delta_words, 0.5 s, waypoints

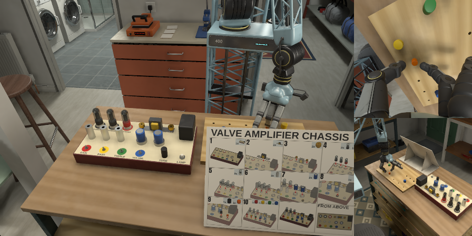R 361 639 799, -3 100 -3, -57 -4 -82, 35, tips 0 -31 176, 30 125 157, 0 28 178, -30 125 157. Base. Camera 708, -3 61 79, 100 5 0

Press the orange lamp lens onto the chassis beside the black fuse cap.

R left 10 down 2 near 3 tipright 1 close 1t500500500i500500500m500500499r500500500
